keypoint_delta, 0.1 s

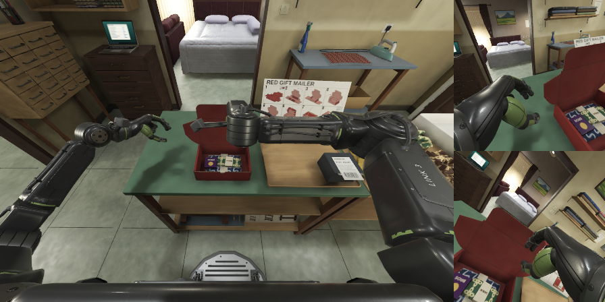R 21 337 423, 1 90 44, 1 -44 90, 29, tips 16 27 123, 23 71 125, 6 71 124, -10 40 65, -22 39 58. L -247 411 452, 58 79 19, -4 26 -96, 40, tips 15 -19 125, 24 -74 125, 6 -75 125, -10 -40 66, -21 -39 60. Base. Head 0 49. Camera 1399, 0 75 66, 100 0 0

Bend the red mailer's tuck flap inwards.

R494459524501502494501494508t499492501i501503500m500503501r500500501l501500501 L498506505527481500513484510t500500500i500500500m500500500r500500500l500499500 B500500500
